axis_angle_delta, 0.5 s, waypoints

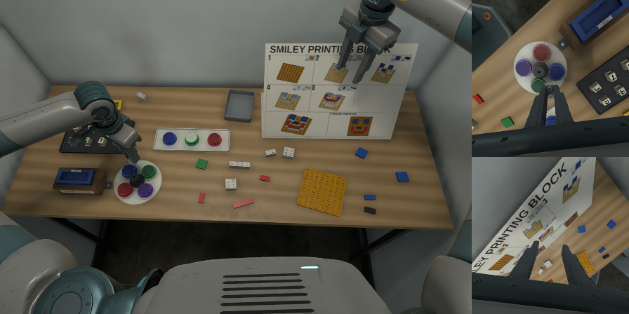R 704 -199 257, 0 0 -100, -76 -65 0, 50. L 480 390 86, 0 0 -100, 44 90 0, 14. Base. Camera 92 19 878, 46 7 -88, 11 -99 -3

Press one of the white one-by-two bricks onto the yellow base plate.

right position: 0.0 -0.1 0.0
left position: -0.4 -21.7 0.0; rotation: -0.01 -0.01 -1.00 28.4; gripper: 0.0
